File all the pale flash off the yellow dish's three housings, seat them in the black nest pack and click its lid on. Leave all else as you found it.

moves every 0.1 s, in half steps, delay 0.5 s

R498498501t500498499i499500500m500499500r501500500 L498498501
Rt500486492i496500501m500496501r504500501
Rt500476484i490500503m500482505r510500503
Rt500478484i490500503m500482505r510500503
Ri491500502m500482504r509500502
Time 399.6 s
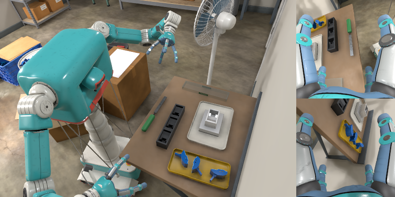C546 R459671317560546566580472447126t500427623i572500623m500572623r428500623e374687311 L494653460470549418406468515126t500573623i573500623m500427623r427500623e470672543

Ri493500501m500482502r507500501
Ri495500500m500482501r505500500
Ri495500500m500482500r505500500
Ri495500500m500482499r505500500
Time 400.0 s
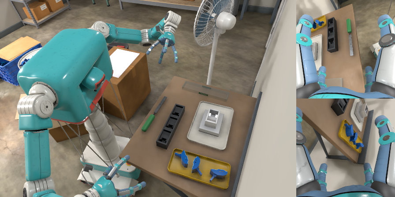C546 R459671317560546566580472447126t500410613i567500625m500563626r433500625e374687311 L494653460470549418406468515126t500573623i573500623m500427623r427500623e470672543

Ri495500499m500482497r505500499
Ri495500499m500482496r505500499
Ri495500499m500483495r505500499
Ri495500499m500483494r505500499
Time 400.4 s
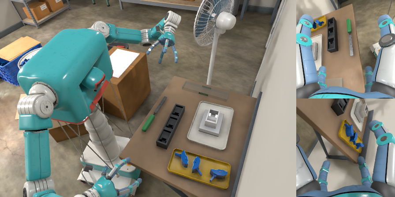C546 R459671317560546566580472447126t500402606i558500626m500542629r442500626e374687311 L494653460470549418406468515126t500573623i573500623m500427623r427500623e470672543

Ri494500499m500484493r506500499
Ri495500499m500485492r505500499
R498496501i495500499m500485491r505500499
R498494501i497500499m500486490r503500499
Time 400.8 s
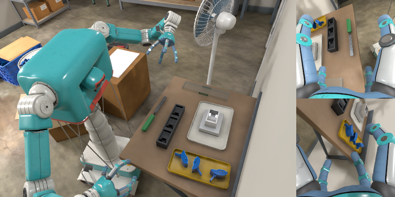C546 R459671317560546566580472447103t500402605i551500625m500519625r449500625e374687311 L494653460470549418406468515126t500573623i573500623m500427623r427500623e470672543

Rt500495496m500487489
Rm500488488
Rt500495495m500491489
Rt500499499m500494491
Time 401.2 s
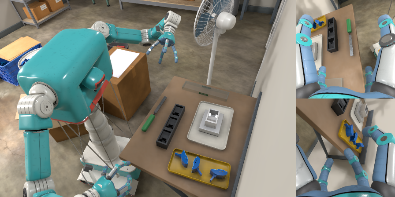C546 R459671317560546566580472447086t500403607i545500624m500503618r455500624e374687311 L494653460470549418406468515126t500573623i573500623m500427623r427500623e470672543

R498496501m500496493 L498496501
R498490501t500499500m500498494e497492499 L498490501e501492502
R498480501m500499494e492478496 L498480501e499478504
R498470501t500501500m500499495e492466496 L498470501e498466505
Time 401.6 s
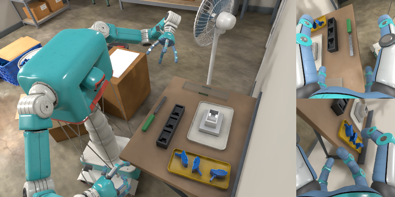C546 R459671317560546566580472447073t500399604i543500624m500486604r457500624e374686311 L494653460470549418406468515126t500573623i573500623m500427623r427500623e470672543

R498460501m500499495e492458496 L498460501e498458505
R498452501t500500499m500500495e494452496 L498452501e499452503
R498446501t500495496m500500495e495448493 L498444501e503446501
R498448501t500494495m500500495e496450495 L498446501e501450502
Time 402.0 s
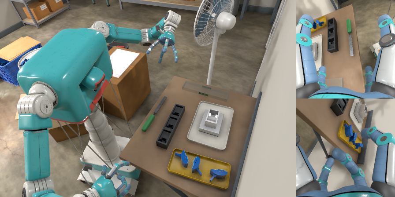C546 R459670317560546566580472447070t500399603i543500624m500482596r457500624e374686311 L494652460470549418406468515126t500573623i573500623m500427623r427500623e470671543

R498456501m500500495e497456499 L498456501e499456503
R497458499m500500495e497458499 L500458500e496458501
R500458500t500501501m500501495e496458499 L500460500e496458501
R500458500m500501495e496456499 L498458501e498458501
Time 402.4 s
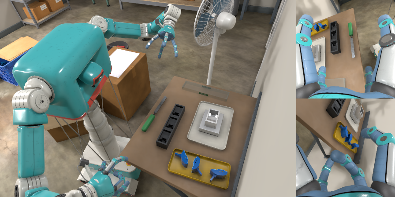C546 R459659317560546566580472447066t500402606i543500624m500482589r457500624e373674309 L494641460470549418406468515126t500573623i573500623m500427623r427500623e470660544

R498456501m500501496e497456499 L498456501e499458503
R498456501t500500499e497458499 L498456501e499458503
R498460501t500499499e498460501 L498460501e498460501
R498458501e498460501 L498460501e498460501
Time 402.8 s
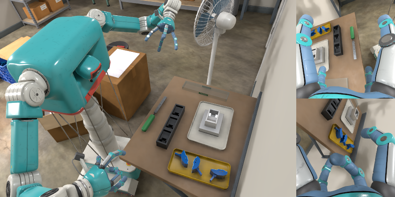C546 R459650317560546566580472447070t500399603i543500624m500482583r457500624e372664309 L494632460470549418406468515126t500573623i573500623m500427623r427500623e470650544

R498456501e497458499 L500456500e498458501
R500454500e497456499 L500454500e501456502
R500460500e498460501 L498460501e499460503
R498460501e497460499 L498460501e499460503
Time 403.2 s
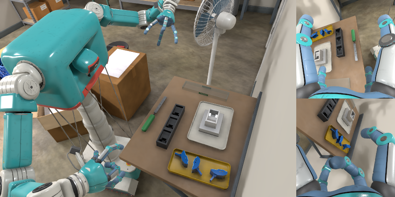C546 R459642317560546566580472447069t500401605i543500624m500483579r457500624e372655309 L494624460470549418406468515126t500573623i573500623m500427623r427500623e470641544

R498460501e496460499 L498460501e499460503
R498460501e496458499 L498458501e499460503
R498458501e497458499 L498458501e499458503
R498458501e497458499 L498460501e499460503
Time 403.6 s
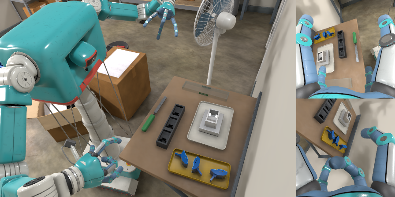C546 R459633317560546566580472447071t500398603i543500624m500483579r457500624e371646309 L494615460470549418406468515126t500573623i573500623m500427623r427500623e470632545

R498462501e496460501 L498464501e496462501
R498474501e494466502 L498474501e494468502
R498486501e494480502 L497484499e497480503
hold
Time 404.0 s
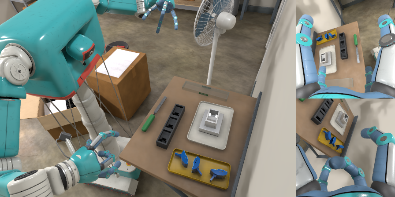C546 R459626317560546566580472447071t500398603i543500624m500483579r457500624e371639308 L494608460470549418406468515126t500573623i573500623m500427623r427500623e470625545

hold
hold
hold
hold
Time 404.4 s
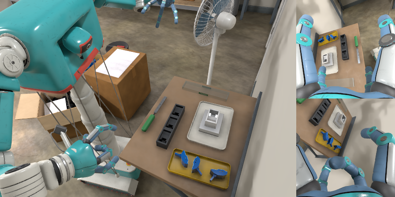C546 R459619317560546566580472447071t500398603i543500624m500483579r457500624e370630309 L494601460470549418406468515126t500573623i573500623m500427623r427500623e469616546

hold
R501498497
R505504496498504501500
R511510494496508501500
R515514494494510502500
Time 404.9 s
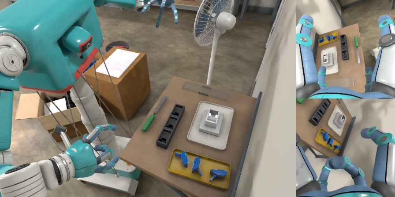C546 R459619317560546566580472447071t500398603i543500624m500483579r457500624e370630309 L494601460470549418406468515126t500573623i573500623m500427623r427500623e469616546

R520518491494512500500
R524524489492514501500
R527528486490518502500
R528530483487520500500
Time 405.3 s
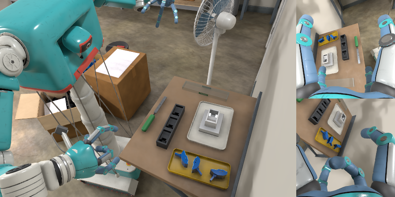C546 R460620316561547564579472445071t500398603i543500624m500483579r457500624e370630308 L494601460470549418406468515126t500573623i573500623m500427623r427500623e469616546

R531532480485522499500
R532534478483522500500e506516511
R534536477482524498500
R536534476479524495500
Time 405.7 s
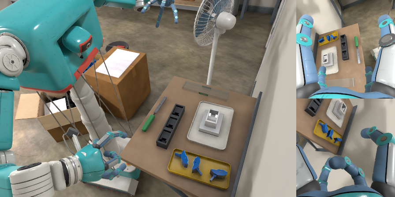C546 R465625314566550555574469440071t500398603i543500624m500483579r457500624e370631309 L494601460470549418406468515126t500573623i573500623m500427623r427500623e469616546

R535532474476524494500
R535528474474524493500
R536524476471522489500
R535520479467520486500e503516514
